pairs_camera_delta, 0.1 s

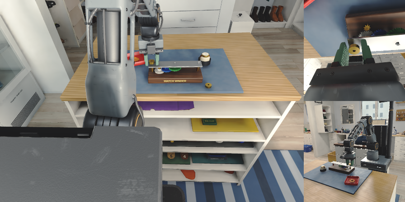R -1 -170 786, 5 73 68, 100 -6 0, 33. Base. Camera 503, -5 -73 -68

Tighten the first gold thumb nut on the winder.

position x=+0 y=+0 z=+0 grip=+1 | base forward=+0 left=+0 turn_left=+0.0
